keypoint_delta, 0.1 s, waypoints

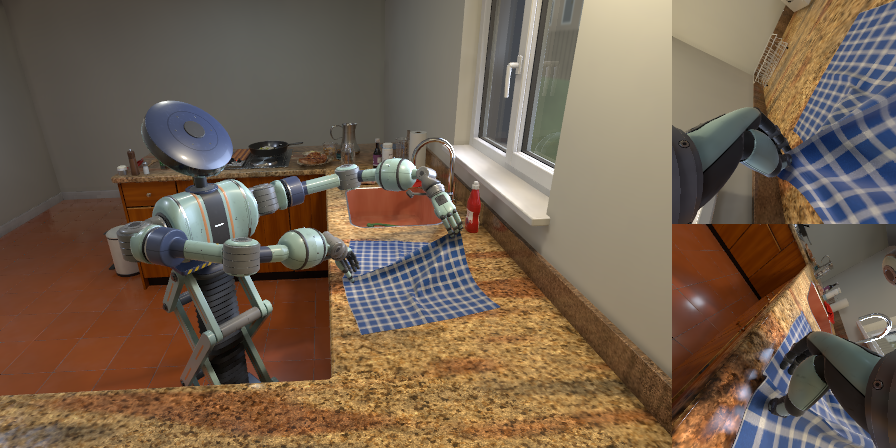R 30 754 1300, 42 91 3, 0 -3 100, 48, tips 15 15 125, 21 78 126, 4 78 125, -12 79 122. L 381 605 1315, 43 90 -3, -5 6 100, 0, tips 17 -46 122, 21 -59 126, 5 -55 125, -13 -51 122. Camera 771, -1 39 92, 100 3 0

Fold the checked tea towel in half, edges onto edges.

R501503501499499501499501491t500505500i500498500m500499500r500495500 L496491496500500499500500499t499494497i499509496m500503498r500499500
